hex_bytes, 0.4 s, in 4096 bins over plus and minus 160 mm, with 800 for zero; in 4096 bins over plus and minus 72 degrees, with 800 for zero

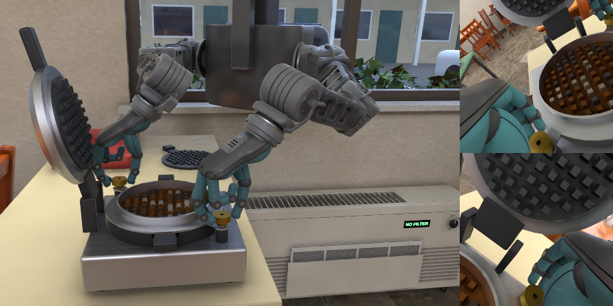R -216 294 771, 0 100 0, -98 0 -19, 30, tips 15 24 125, 24 69 125, 6 69 125, -10 41 66. L -6 291 615, 0 100 0, 93 0 36, 30, tips 15 -24 124, 24 -69 125, 6 -69 125, -10 -40 65. Base. Camera 1261, 1 29 96, 100 -2 0

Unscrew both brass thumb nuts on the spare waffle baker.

8008008008008007F3BCD7F580F8008007CC8008097C88018008008008027FC7FB8008007F3C6F7FE7C08007F483480080182A800800800800800800800
